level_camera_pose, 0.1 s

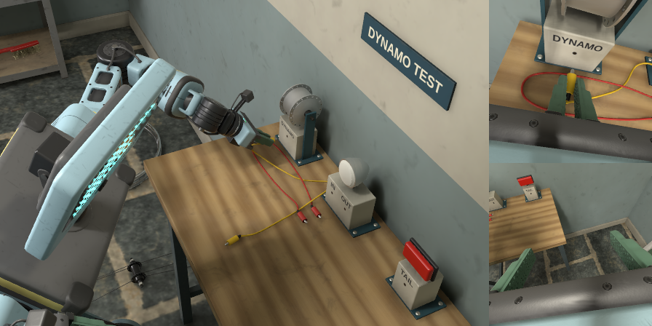R -163 699 366, 81 56 16, 27 -12 -96, 110. L 63 1002 1191, 71 64 30, 40 -1 -92, 12. Base. Camera 1067, 0 67 74, 100 0 0
R459675342581556516527488404110 L516751548571564530540499408012 B500500500

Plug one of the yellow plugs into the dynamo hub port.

L517751548569565530541499409000
